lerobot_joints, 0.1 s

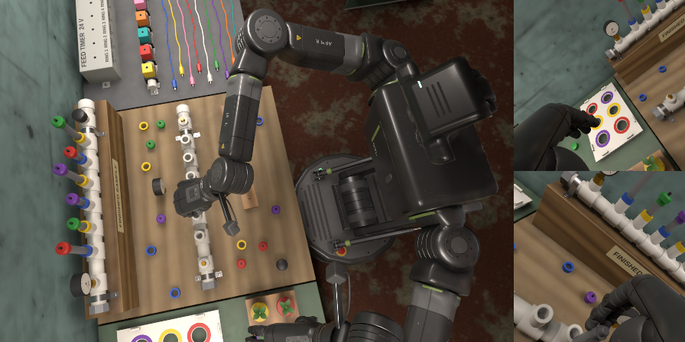R joints 121 12 -105 88 74 -72 80, 583 22 131, 0 0 -100, 100 0 0, 7, tips 15 34 124, 24 55 126, 6 58 125, -11 43 56, -22 42 51. L joints 98 59 -36 115 81 -115 45, 433 306 295, 0 0 -100, -100 0 0, 96, tips 15 12 123, 21 -106 124, 4 -106 125, -13 -107 122, -28 -104 102. Torso joints 182. Base. Camera 464 193 991, -6 -27 -96, -98 19 0
{"right_j1.pos": 120.6, "right_j2.pos": 12.1, "right_j3.pos": -104.7, "right_j4.pos": 87.7, "right_j5.pos": 74.2, "right_j6.pos": -71.6, "right_j7.pos": 80.1, "right_grip.pos": 8, "right_thumb_x.pos": 15.0, "right_thumb_y.pos": 34.2, "right_thumb_z.pos": 124.1, "right_index_x.pos": 23.7, "right_index_y.pos": 54.9, "right_index_z.pos": 125.8, "right_middle_x.pos": 6.2, "right_middle_y.pos": 58.0, "right_middle_z.pos": 125.0, "right_ring_x.pos": -10.5, "right_ring_y.pos": 42.5, "right_ring_z.pos": 55.6, "right_little_x.pos": -22.1, "right_little_y.pos": 41.9, "right_little_z.pos": 50.9, "left_j1.pos": 98.2, "left_j2.pos": 59.4, "left_j3.pos": -36.1, "left_j4.pos": 115.0, "left_j5.pos": 80.5, "left_j6.pos": -115.0, "left_j7.pos": 44.6, "left_grip.pos": 100, "left_thumb_x.pos": 15.1, "left_thumb_y.pos": 12.0, "left_thumb_z.pos": 123.1, "left_index_x.pos": 21.1, "left_index_y.pos": -105.7, "left_index_z.pos": 124.2, "left_middle_x.pos": 4.0, "left_middle_y.pos": -106.2, "left_middle_z.pos": 125.3, "left_ring_x.pos": -12.5, "left_ring_y.pos": -106.9, "left_ring_z.pos": 121.5, "left_little_x.pos": -28.1, "left_little_y.pos": -104.4, "left_little_z.pos": 102.2, "t1.pos": 181.7, "forward.pos": 0.0, "left.pos": 0.0, "turn_left.pos": 0.0}

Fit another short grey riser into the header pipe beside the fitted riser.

{"right_j1.pos": 120.2, "right_j2.pos": 11.3, "right_j3.pos": -104.6, "right_j4.pos": 85.9, "right_j5.pos": 74.3, "right_j6.pos": -71.4, "right_j7.pos": 79.2, "right_grip.pos": 0, "right_thumb_x.pos": 16.4, "right_thumb_y.pos": 45.3, "right_thumb_z.pos": 121.0, "right_index_x.pos": 22.5, "right_index_y.pos": 48.3, "right_index_z.pos": 123.4, "right_middle_x.pos": 5.7, "right_middle_y.pos": 52.2, "right_middle_z.pos": 122.3, "right_ring_x.pos": -10.8, "right_ring_y.pos": 42.8, "right_ring_z.pos": 55.2, "right_little_x.pos": -21.4, "right_little_y.pos": 41.2, "right_little_z.pos": 51.2, "left_j1.pos": 98.2, "left_j2.pos": 59.4, "left_j3.pos": -36.1, "left_j4.pos": 115.0, "left_j5.pos": 80.5, "left_j6.pos": -115.0, "left_j7.pos": 44.6, "left_grip.pos": 100, "left_thumb_x.pos": 15.1, "left_thumb_y.pos": 12.0, "left_thumb_z.pos": 123.1, "left_index_x.pos": 21.1, "left_index_y.pos": -105.7, "left_index_z.pos": 124.2, "left_middle_x.pos": 4.0, "left_middle_y.pos": -106.2, "left_middle_z.pos": 125.3, "left_ring_x.pos": -12.5, "left_ring_y.pos": -106.9, "left_ring_z.pos": 121.5, "left_little_x.pos": -28.1, "left_little_y.pos": -104.4, "left_little_z.pos": 102.2, "t1.pos": 181.7, "forward.pos": 0.0, "left.pos": 0.0, "turn_left.pos": 0.0}
